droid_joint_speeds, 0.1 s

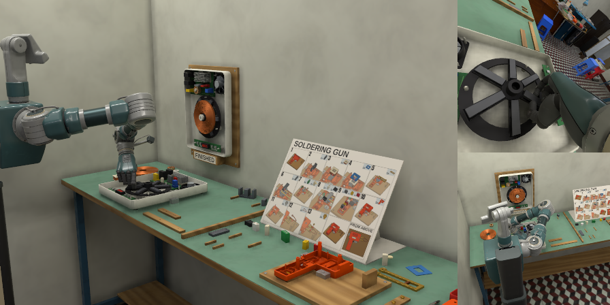R joints 102 33 -121 114 -83 100 20, 404 -166 28, 7 -5 -100, -51 -86 0, 3, tips 18 34 106, 18 60 108, 7 44 63, -10 42 56, -22 42 51. Torso joints 612. Base. Camera -514 -1896 605, 61 76 -22, 78 -63 -1

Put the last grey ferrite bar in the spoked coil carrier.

[-0.03, -0.03, -0.01, -0.03, -0.02, -0.02, 0.00, 1.00, 0.000, 0.000, 0.000, 0.000, 0.000, 0.000, 0.000, 0.000, 0.000, 0.000, 0.000, 0.000, 0.000, 0.000, 0.000, 0.000, 0.000, 0.000, 0.00]
